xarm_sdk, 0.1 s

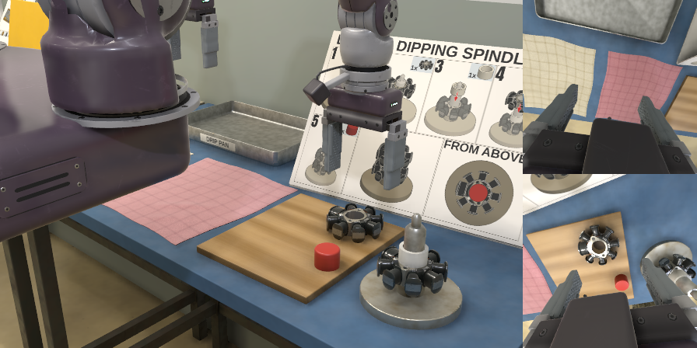R 456 -178 122, -1 -1 -100, -2 -100 1, 94. L 517 257 221, 0 0 -100, 0 -100 0, 94. Base. Camera -246 -645 466, 67 64 -38, 68 -73 -2
right.set_servo_cartesian([456.3, -177.9, 122.3, 179.3, 0.6, -1.0])
right.set_gripper_position(850)
left.set_servo_cartesian([517.2, 257.1, 220.7, -180.0, 0.1, 0.0])
left.set_gripper_position(850)
base.move(0.0, 0.0, 0.0)

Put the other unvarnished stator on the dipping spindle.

right.set_servo_cartesian([467.5, -159.0, 110.6, 179.9, 0.5, -1.0])
left.set_servo_cartesian([517.3, 257.1, 220.6, -180.0, 0.0, 0.0])
base.move(0.1, 0.1, 0.0)
